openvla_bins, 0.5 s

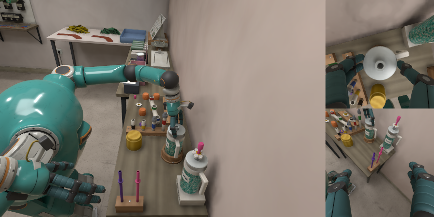R -200 172 446, 55 34 76, 74 23 -63, 126, tips 0 -75 146, 12 74 147, -12 74 147. L 64 88 823, 16 84 51, -25 54 -80, 74, tips 0 48 145, 12 -43 147, -12 -44 146. Base. Camera 718, 9 -81 -57

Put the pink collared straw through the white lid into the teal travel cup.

128 128 128 128 128 128 255 128 128 128 128 128 128 128 128 128 128 128 128 128 128 128 180 128 133 128 128 121 128 128 121 128 128 128 128
